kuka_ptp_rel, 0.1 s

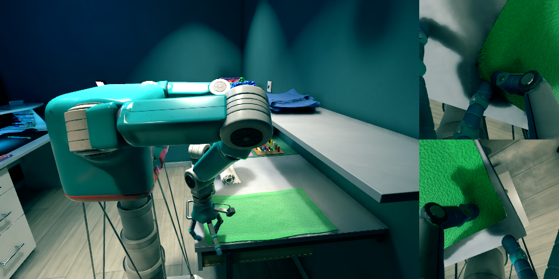R joints 96 33 -127 130 52 -48 -70, 275 -159 772, 7 0 -100, -94 -32 -7, 38, tips 0 -22 122, 96 0 109, 0 29 121, -94 0 110. L joints 95 18 -117 117 -114 51 110, 271 57 764, 5 -1 -100, 96 -28 5, 0, tips 0 12 123, 76 0 122, 0 -1 124, -77 0 121. Torso joints 435. Base. Camera 273 -728 1298, 3 94 -33, 100 -5 -3

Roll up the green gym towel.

R: PTP_REL {A1 -0.10, A2 0.13, A3 0.05, A4 0.27, A5 -0.52, A6 -0.29, A7 0.36}
R: GRIP(28.1)
L: GRIP(0.1)
